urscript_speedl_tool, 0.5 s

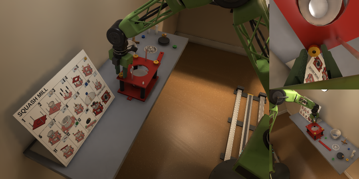R -58 735 811, 0 100 0, 79 0 -62, 35. Base. Camera 855, 1 72 70, 100 -1 0

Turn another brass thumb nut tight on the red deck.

speedl(in_tool([0.001, 0.000, 0.001, 0.00, 0.01, -1.53]), a=5)
rq_move(169)
set_base([0.000, 0.000, 0.000])
